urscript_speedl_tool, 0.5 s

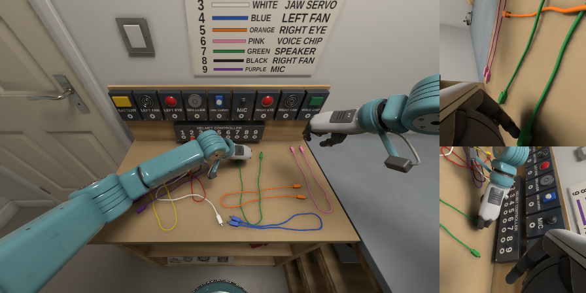R 272 299 313, 24 91 35, -82 0 57, 11, tips 15 29 124, 15 66 126, 6 43 74. L 73 476 407, -4 82 57, -100 0 -6, 1, tips 16 -34 123, 16 -64 126, 6 -35 72. Base. Head 0 46. Camera 493, 0 72 70, 100 0 0

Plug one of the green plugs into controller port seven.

speedl(in_tool([0.000, 0.000, 0.000, 0.00, 0.00, 0.00]), a=5) # right
rq_move(227) # right
set_thumb([0.000, 0.000, 0.000]) # right
set_index([0.000, 0.000, 0.000]) # right
set_middle([0.000, 0.000, 0.000]) # right
speedl(in_tool([0.016, -0.002, -0.002, 0.06, -0.02, 0.07]), a=5) # left
rq_move(231) # left
set_thumb([-0.002, 0.008, 0.002]) # left
set_index([0.000, 0.000, 0.000]) # left
set_middle([0.002, -0.014, 0.002]) # left
set_base([0.000, 0.000, 0.000])
set_head([0.00, 0.00])
